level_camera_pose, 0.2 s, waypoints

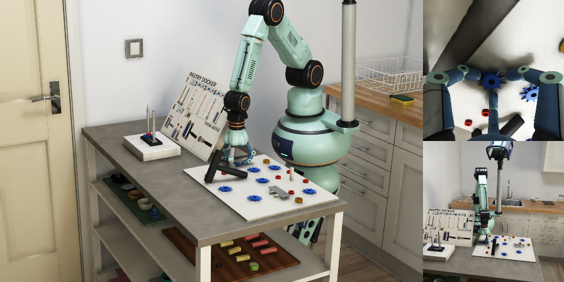R 100 847 2121, 1 100 0, 68 0 -73, 48, tips 0 -32 133, 27 16 133, -28 16 133. Base. Camera 1717, 0 33 94, 100 -1 0
R525712780501600500568500427048t500500500i500500500m500500500 B500500500

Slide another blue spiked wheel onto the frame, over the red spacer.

R525713780500600500568500427048m499500500
